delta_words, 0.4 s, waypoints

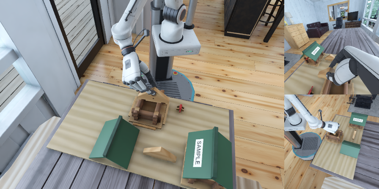R 52 654 570, 64 75 -18, -27 -1 -96, 6, tips 22 47 176, 23 85 178, 9 64 89, -15 60 80, -31 60 72. Base. Camera 872, 0 77 64, 100 0 0

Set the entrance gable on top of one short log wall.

R right 1 down 19 away 79 tipaway 1 close 6t502518494i502482494m500500500r500499500l501500500 B500500500
